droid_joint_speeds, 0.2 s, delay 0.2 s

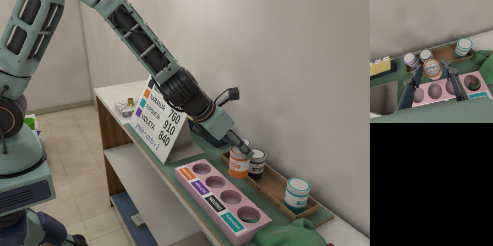R joints 11 26 -29 115 88 32 73, 570 -257 156, 67 -3 -74, -4 -100 0, 55. Torso joints 362. Base. Camera 69 -786 597, 46 76 -46, 86 -51 1

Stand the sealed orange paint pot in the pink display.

[-0.23, -0.44, 0.11, 0.62, 0.53, -0.33, -0.49, 0.65, 0.000, 0.000, 0.000, 0.00]
